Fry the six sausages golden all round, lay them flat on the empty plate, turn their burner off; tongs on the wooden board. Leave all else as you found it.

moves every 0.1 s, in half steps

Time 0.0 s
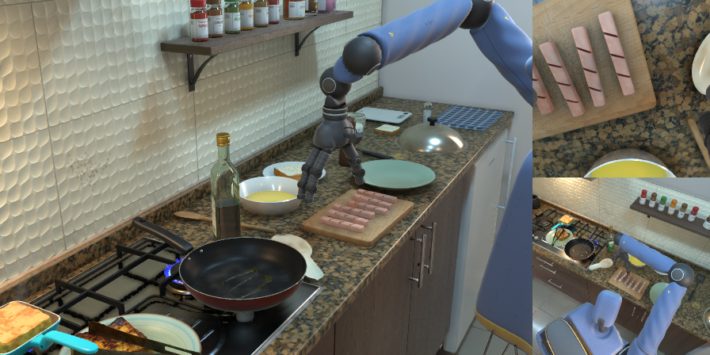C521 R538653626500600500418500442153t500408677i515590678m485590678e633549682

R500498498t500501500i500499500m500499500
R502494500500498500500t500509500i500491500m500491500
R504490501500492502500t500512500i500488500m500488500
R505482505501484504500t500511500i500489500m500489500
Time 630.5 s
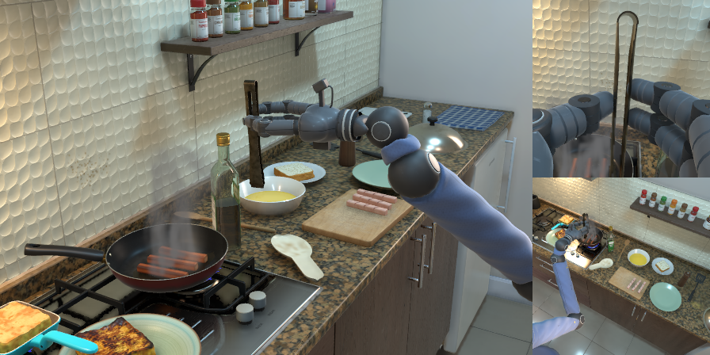C521 R492588554410505544544500590009t500483674i515514676m485516677e640672543

hold
hold
hold
hold
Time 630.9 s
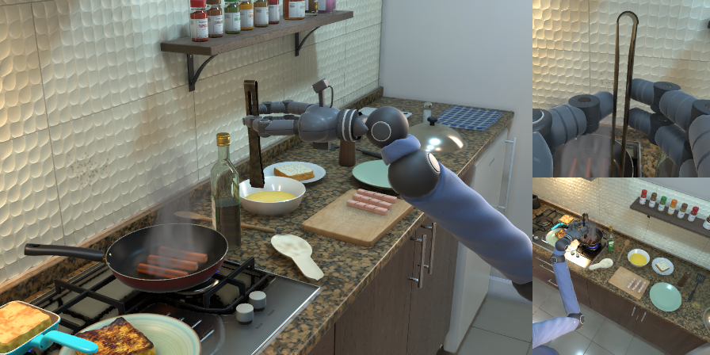C521 R492588554410505544544500590009t500483674i515514676m485516677e640672543

hold
hold
hold
hold
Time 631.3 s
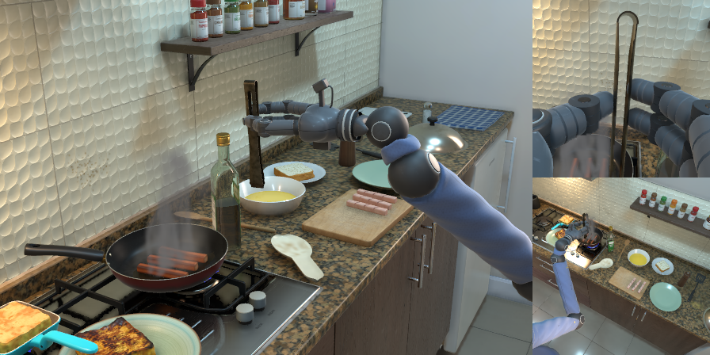C521 R492588554410505544544500590009t500483674i515514676m485516677e640672543

hold
hold
hold
hold
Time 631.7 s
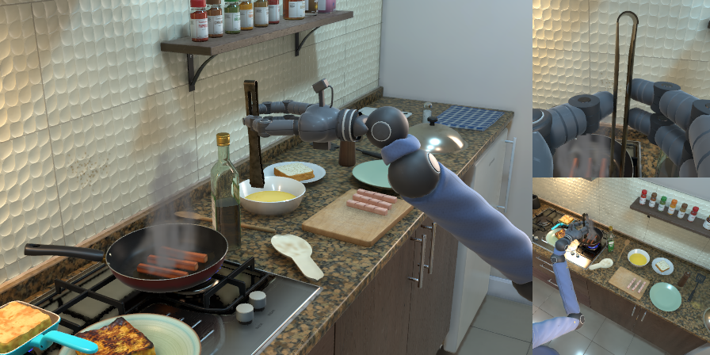C521 R492588554410505544544500590009t500483674i515514676m485516677e640672543

hold
hold
hold
hold
hold
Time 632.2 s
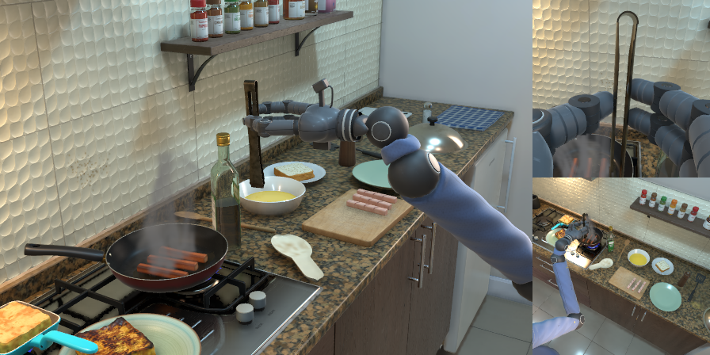C521 R492588554410505544544500590009t500483674i515514676m485516677e640672543

hold
hold
hold
hold
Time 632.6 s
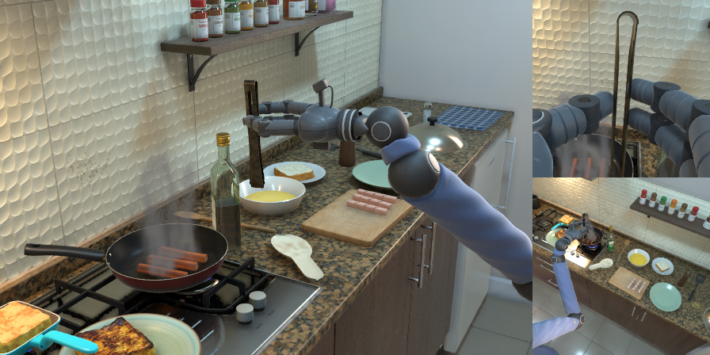C521 R492588554410505544544500590009t500483674i515514676m485516677e640672543

hold
R499502496t500515493i500487495m500487494
R497512495t500506498i500495498m500495498
R491526493502498502500t500499500i500501500m500501500
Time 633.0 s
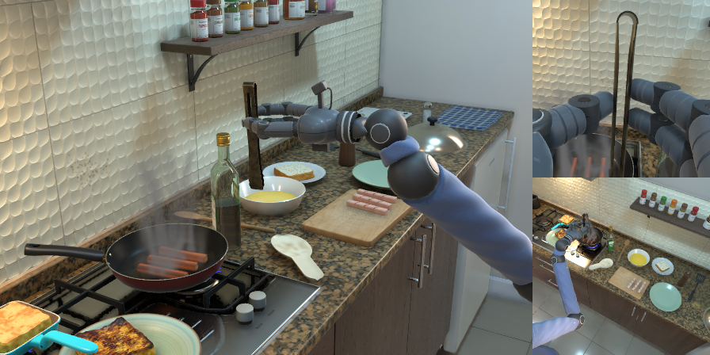C521 R491590553410505544544500590010t500483674i515515676m485516677e640673542

R487534492501498504500t500498500i500502500m500502500e525516497
R485544494503498506500e529516498
R483546494e529516496
R483546494503498505500e525514495
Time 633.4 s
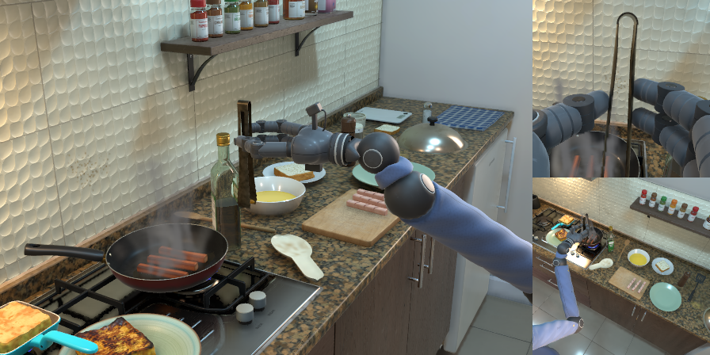C521 R488598553410501543543500590019t500478675i515518677m485521677e645676541

R481548493503498506500t500504499m500497499e525514497
R483548494503498506500i500497499m500496499
R483544494501498504500t500505498m500495499
R483544494501496504500t500506498
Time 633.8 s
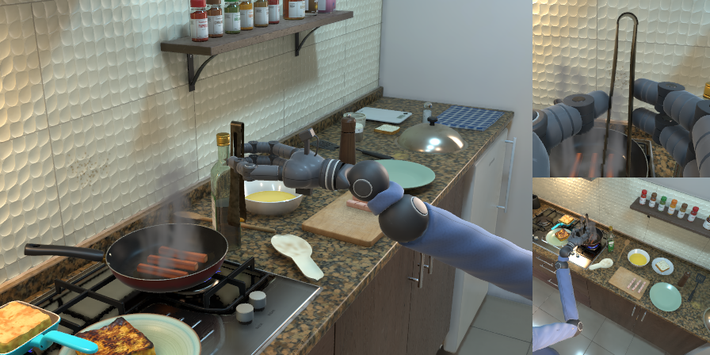C521 R483610552409497542542500591020t500478675i515519677m485521678e649679539

R485540494503496505500i500496498m500494498
R491528495t500506498e512502504
R495516495500500502500i500496498m500494498e505500505
R499506496500500502500t500506498e502500502
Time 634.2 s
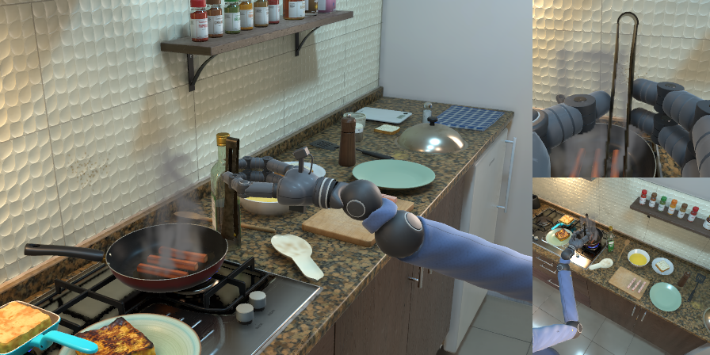C521 R480617551409494541541500591016t500480675i515517676m485519677e652680539

R501500496t500506498
Rm500495498
hold
R498498498t500504497i500498499m500497498
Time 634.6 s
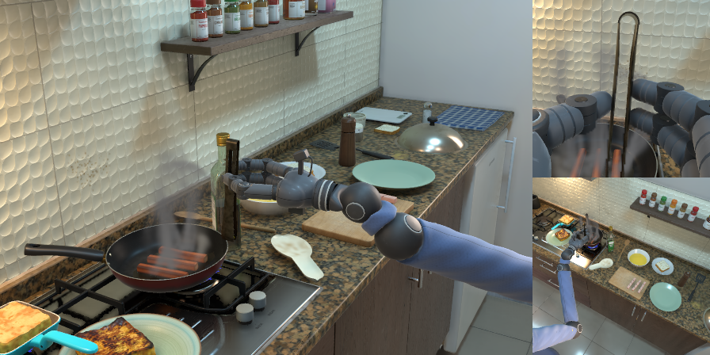C521 R480617551409494541541500591015t500481675i515517676m485518677e652680539

R490500503t500503498
R479504507m500498499
R459510517500500498500i500499500
R440516526t500503499e462478509
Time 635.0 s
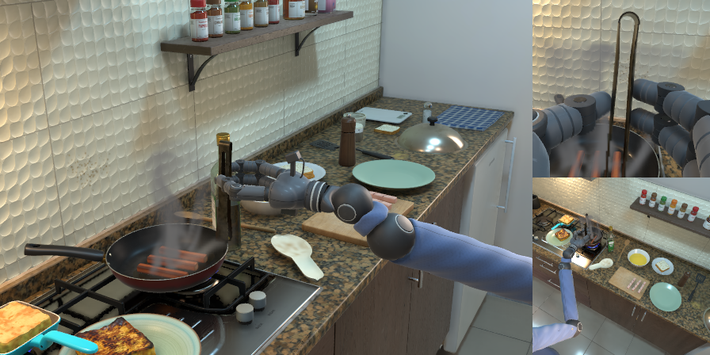C521 R476619553409494541541500591016t500480674i515518676m485519676e649679539

R431518531500498498500e456474512
R429522533t500502499m500497499e454474508
R429522533498498498500e451472503
R433520531m500497499e451472501
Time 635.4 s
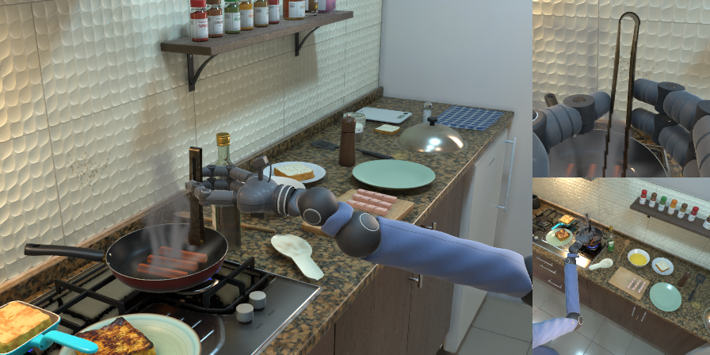C521 R461624560409495540540500592017t500479674i515518677m485519676e639673540

R451524521e466480499
R472528512e480490497
R489530505e494498497
R498526500e501502496
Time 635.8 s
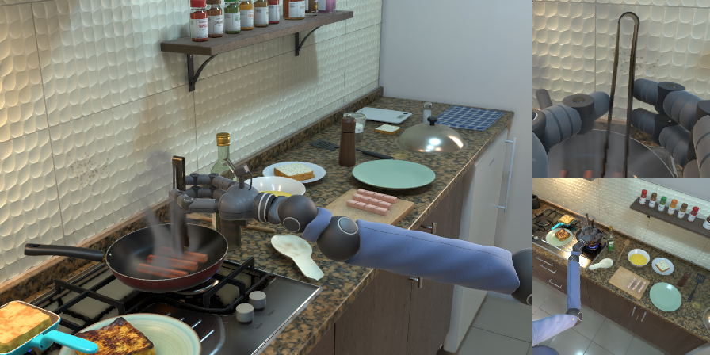C521 R451630565408496540540500592018t500479674i515518677m485520676e635671539

R502520498t500504499e502502498
R501514496m500496499
hold
Rm500496499
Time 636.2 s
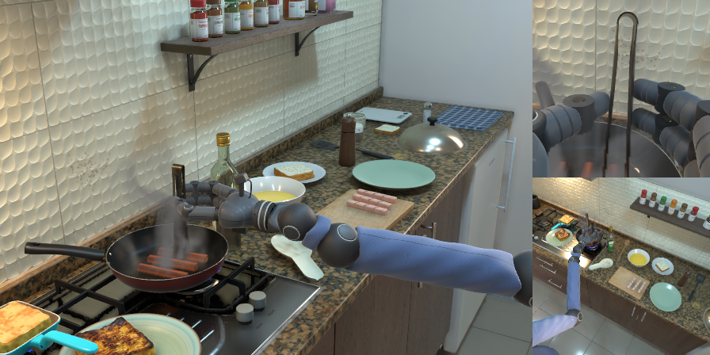C521 R451635565408496540540500592018t500479674i515518677m485520677e635672539

Rt500499501i500501500m500500501
Rt500503500i500498500m500497500
Rt500508498i500494498m500493498
Rt500511496i500491497m500491497
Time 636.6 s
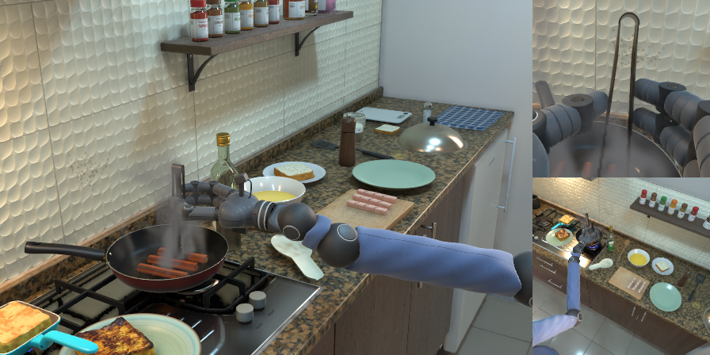C521 R451635565408496540540500592020t500478675i515519677m485521677e635672539

Rt500511496i500491497m500491497
Ri500492498m500491498
hold
Rt500509497
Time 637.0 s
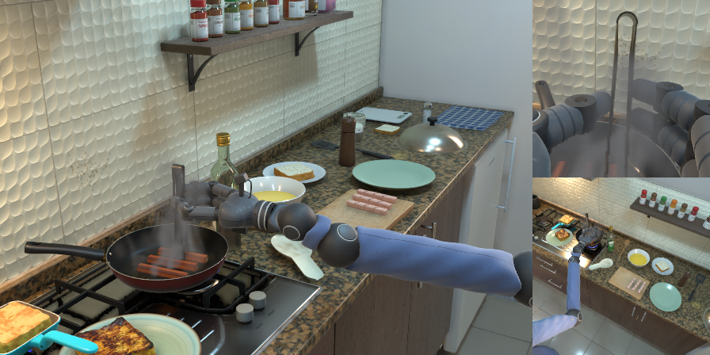C521 R451635565408496540540500592015t500480675i515517677m485519677e635672539

Rt500510497i500492498
R503486496
R503474496
R502456498
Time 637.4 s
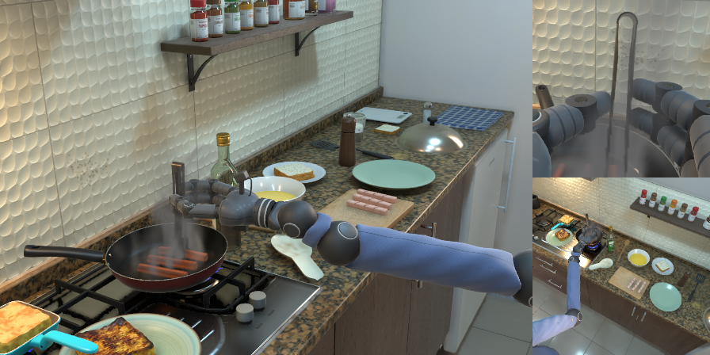C521 R451633565408496540540500592015t500480675i515517677m485518677e635672539

R500444498
R501448496e484484510
R501464496e488488511
R502482498
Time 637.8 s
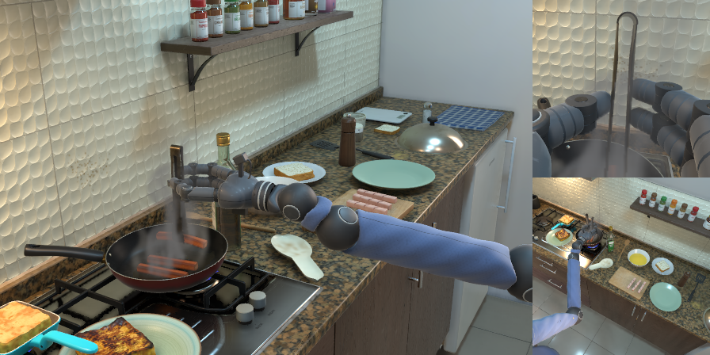C521 R451624565408496540540500592015t500480675i515517677m485518677e633669540

hold
hold
hold
hold
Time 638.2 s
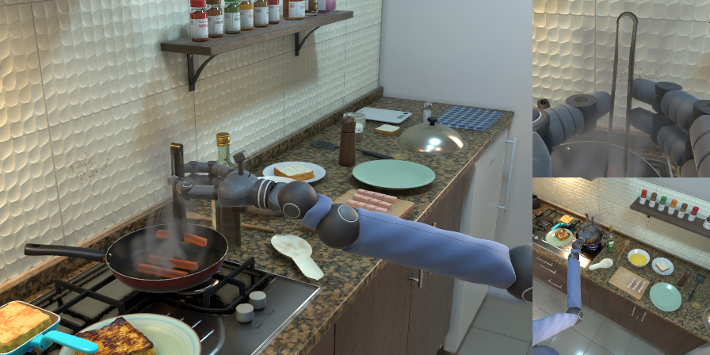C521 R451623565408496540540500592015t500480675i515517677m485518677e633669540

R513486496
R529474498500500498500
R551458499499502496500
R569442497497502495500e529506522
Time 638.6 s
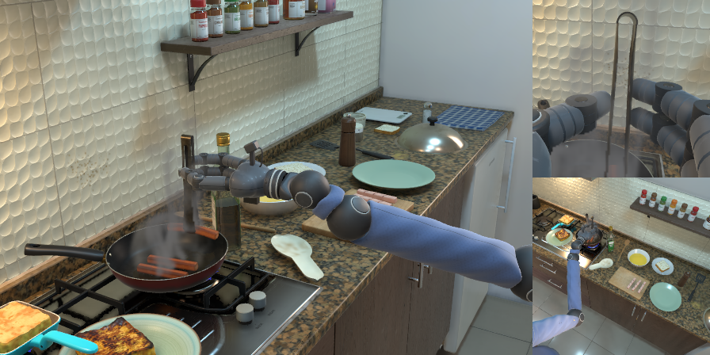C521 R459618565408498540540500592015t500480675i515517677m485518677e636671542

R579434499499502496500e534504529
R585432502499502496500e534504529
R584436504499502496500e533504525
R585438510499502496500e533502527
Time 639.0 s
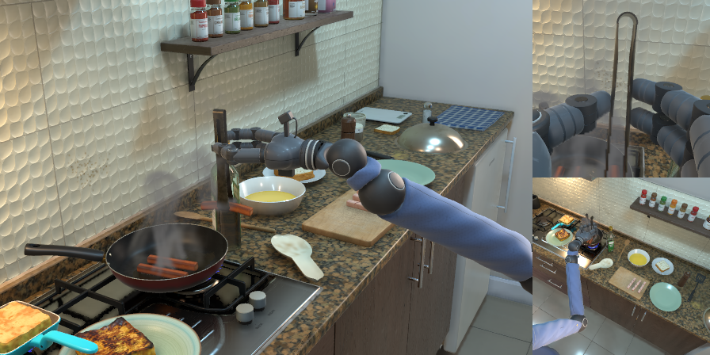C521 R477604566409502541541500591015t500480675i515517677m485518677e644672548

R584448518499504496500e538502530
R585460528e546504533
R583474540498502498500e558506532
R582486552e568506534
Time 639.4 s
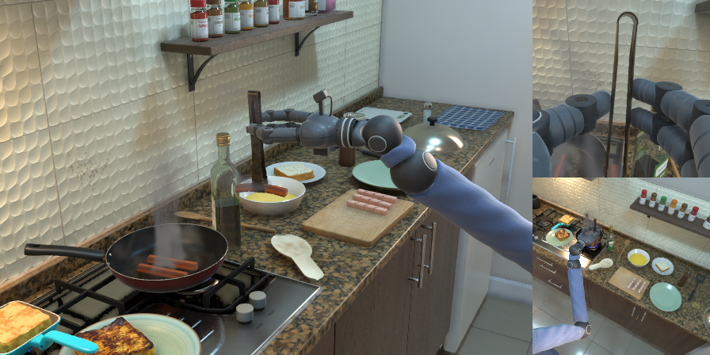C521 R493598572410505543543500590015t500480675i515517677m485518677e654673554

R582496562500502500500e578508535
R582504566e584508534
R581504568500502500500e586502534
R581504568e588498536
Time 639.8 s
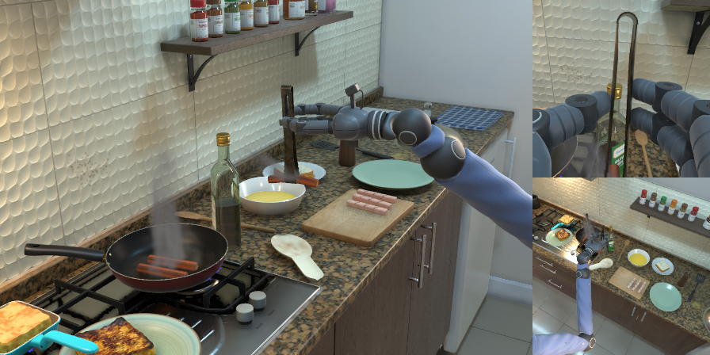C521 R513599589410505544544500590015t500480675i515517677m485518677e672674562

R579506568500504500500e590494537
R579506568
R581506570
R581506568502502500500e596484534
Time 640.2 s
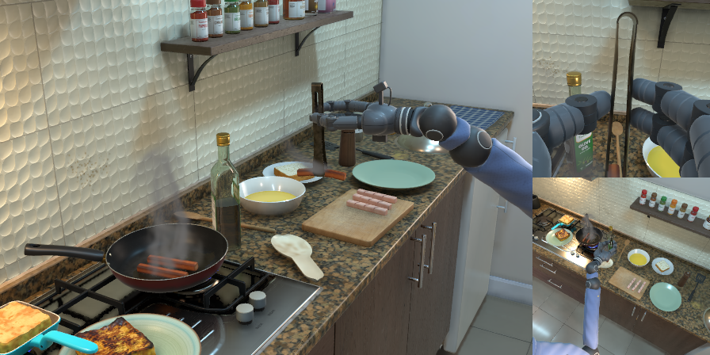C521 R530601605411505545545500589015t500480675i515517677m485518677e692673569

R579504568e596476536
R577506569502502498500e592474533
R575506571502502498500e589472528
R574508575504504499500e589470525
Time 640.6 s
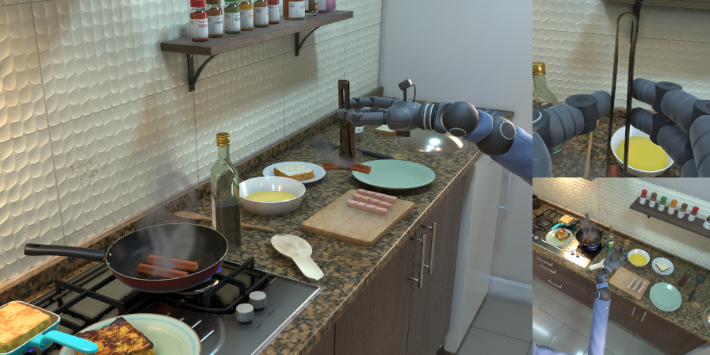C521 R547603621412505547547498588015t500480675i515517677m485518677e712668576

R572508577505504497500
R570508578506502497500
R568508580507502495500
R569510582507504495500e571470512
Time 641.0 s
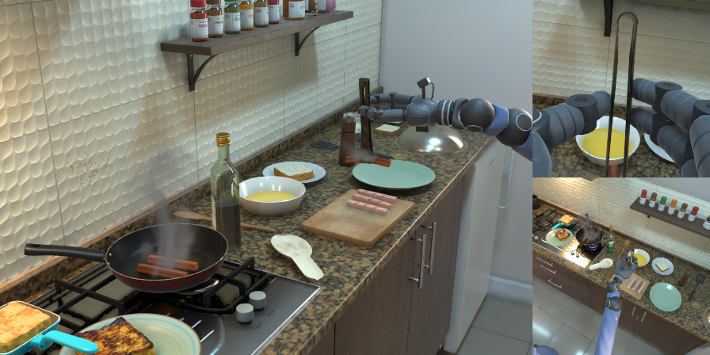C521 R561605638413505548548493588015t500480675i515517677m485518677e730661580

R568508580509504495500e567470509
R568510580508504497500e562474503
R568508578506504499500
R570508578
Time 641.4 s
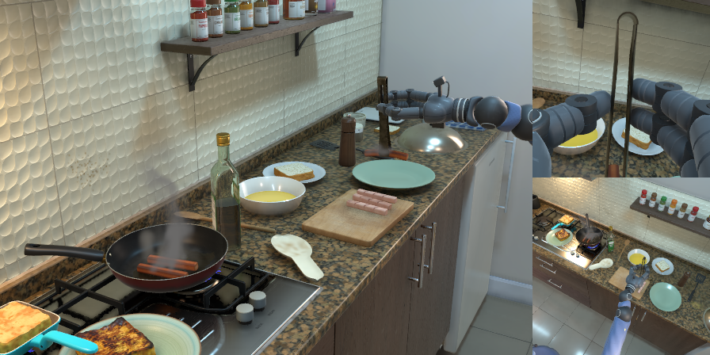C521 R576608657414504550549488586015t500480675i515517677m485518677e743655581

R570508578502502500500
R572506579501504504500e539488493
R572506577499504506500
R572504575497502508500
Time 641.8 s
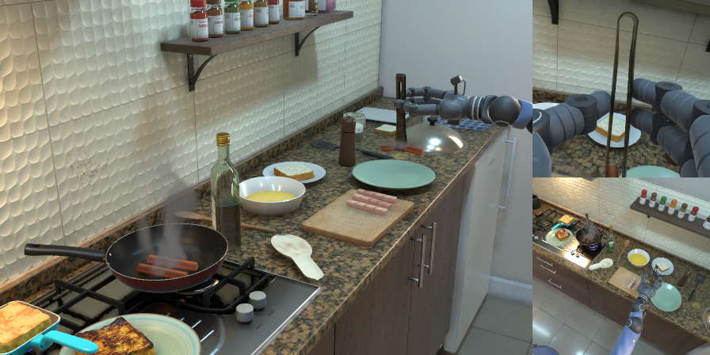C521 R589610672414502551551489585015t500480675i515517677m485518677e752653579

R572504577495502509500
R570506576495504509500e517496492
R569504572495502509500e516494498
R566502566495502509500e510496499
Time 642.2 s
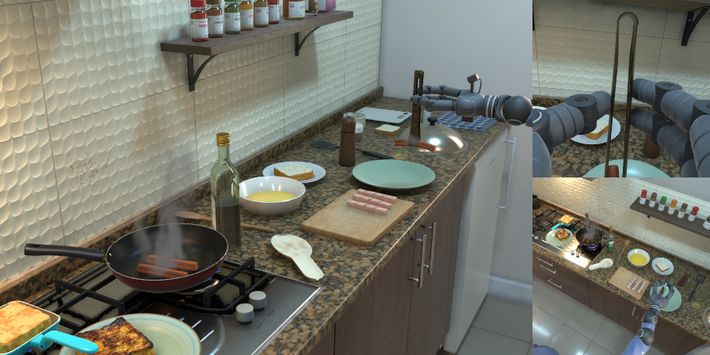C521 R604612689415499552552496585015t500480675i515517677m485518677e756652578

R550502549495502507500e504498501
R528498528
R512496512500502502500
hold
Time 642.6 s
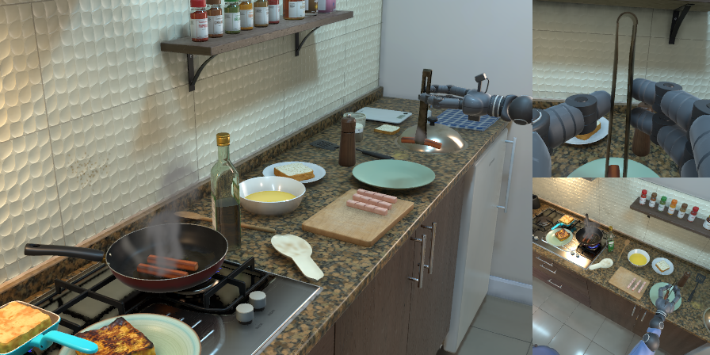C521 R611613698415497552552500585015t500480675i515517677m485518678e757652578

hold
hold
R503496496
R499500504
R496510516
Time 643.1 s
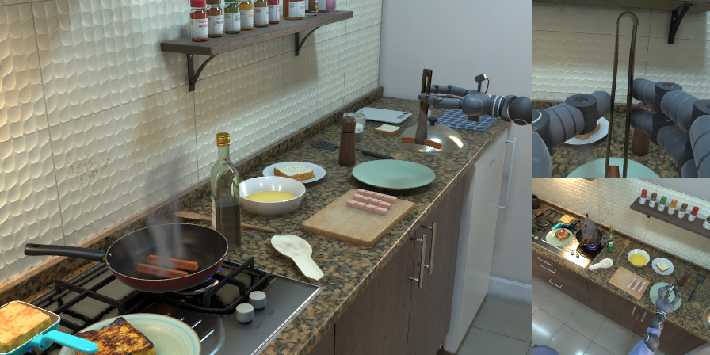C521 R611613698415497553553500585015t500480675i515517677m485518677e757652577

R489526535
R482544556
R478556572e457488534
R477562578500500500500
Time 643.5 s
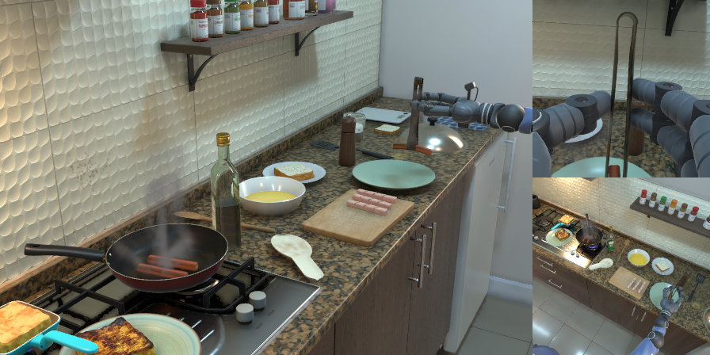C521 R608621708415496553553500585015t500480675i515517677m485518678e750651582

R480564570
R487562551
R492560529
R497552510
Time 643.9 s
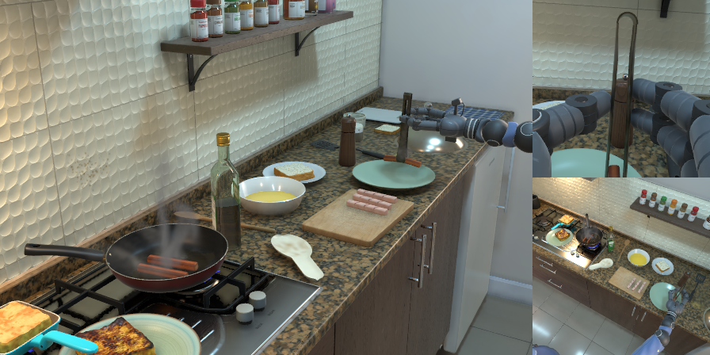C521 R604637723415496552552500585015t500480675i515517677m485518678e741651587

R500538498e490504499
R503522496e496500501
R503508496t500505498i500496498m500496498
Rt500499500i500499500m500499500
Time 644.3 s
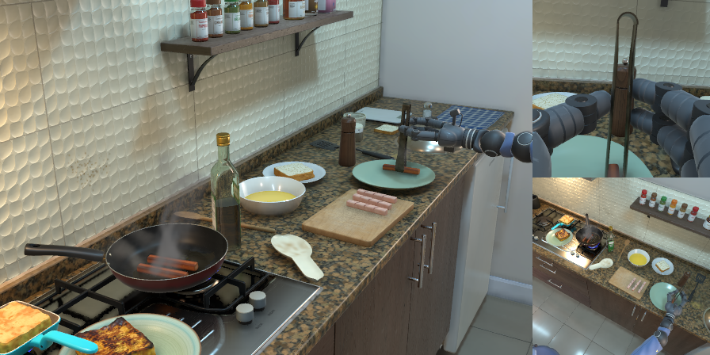C521 R604644723415496553553500585015t500480675i515517677m485518678e740652586

R500496498t500498500i500502500m500502500
hold
R503490496
R503482496
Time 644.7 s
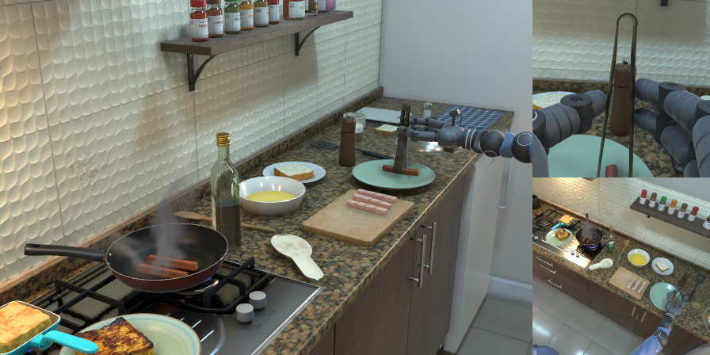C521 R604644723415497553553500585024t500476676i515520678m485523678e740652586

R503466496t500504499i500498499m500497499
R507448495m500496499
R518440486t500505499i500497499m500495499
R538440475
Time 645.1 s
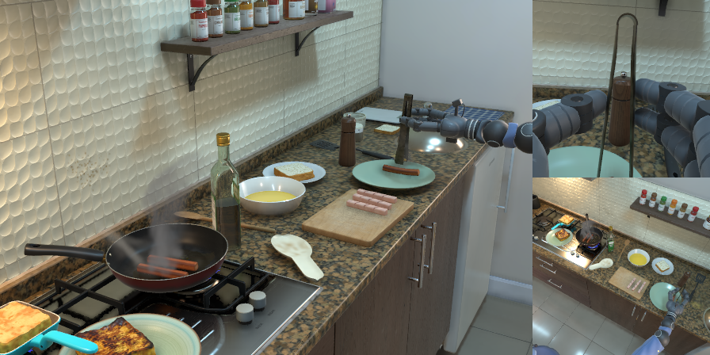C521 R605635722415497553553500585023t500476676i515520678m485523678e743650586

R547446470t500505498i500497499m500495498
R538460473t500505498i500497499m500495498e535490493
R523476483t500505498i500496499m500495498
R509488493t500505498m500495498
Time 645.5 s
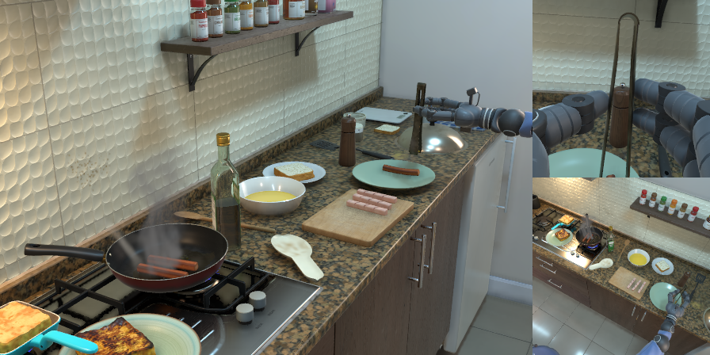C521 R613627718415497553553500585020t500478675i515519678m485521678e751649584

hold
Rm500495499
hold
hold
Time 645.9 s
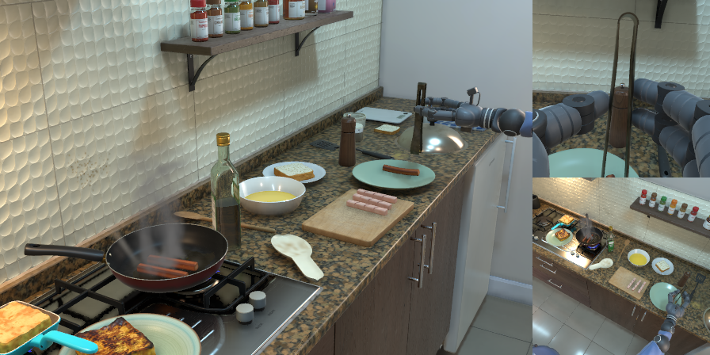C521 R613627718415497553553500585019t500478675i515518677m485520677e751649584

hold
R503494496
hold
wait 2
R490492484
